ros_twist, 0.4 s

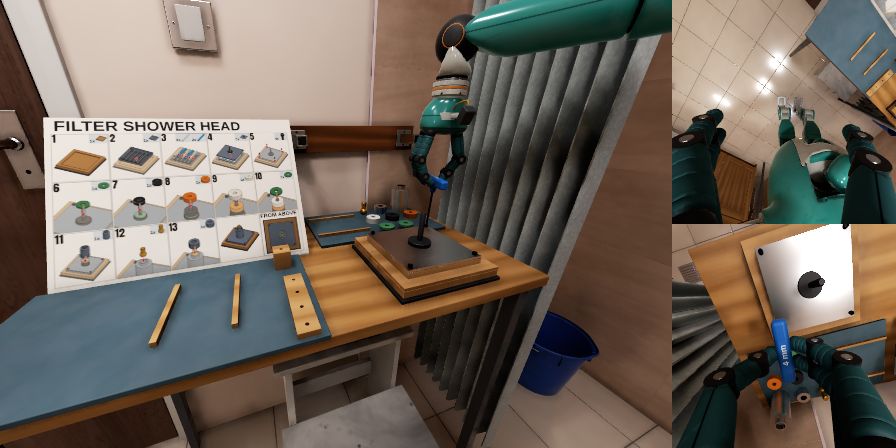R 314 -588 151, 1 2 -100, 71 71 2, 10, tips 0 -13 145, 12 13 146, -12 15 146. L 341 184 389, 0 -7 -100, 4 -100 7, 126, tips 0 75 145, 12 -74 147, -12 -74 147. Base. Head -52 22. Camera 165 -73 250, 58 -73 -37, -78 -62 0

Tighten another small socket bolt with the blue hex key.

right_twist: {linear: {x: 0.010, y: 0.001, z: 0.000}, angular: {x: 0.02, y: 0.02, z: -2.10}}
right_gripper: {position: 0.000}
right_thumb: {thumb_x: 0.000, thumb_y: 0.000, thumb_z: 0.000}
right_index: {index_x: 0.000, index_y: 0.000, index_z: 0.000}
right_middle: {middle_x: 0.000, middle_y: 0.000, middle_z: 0.000}
left_twist: {linear: {x: 0.000, y: 0.000, z: 0.000}, angular: {x: 0.00, y: 0.00, z: 0.00}}
left_gripper: {position: 0.126}
left_thumb: {thumb_x: 0.000, thumb_y: 0.000, thumb_z: 0.000}
left_index: {index_x: 0.000, index_y: 0.000, index_z: 0.000}
left_middle: {middle_x: 0.000, middle_y: 0.000, middle_z: 0.000}
cmd_vel: {linear: {x: 0.000, y: 0.000}, angular: {z: 0.000}}
head: {pan: 0.00, tilt: 0.00}
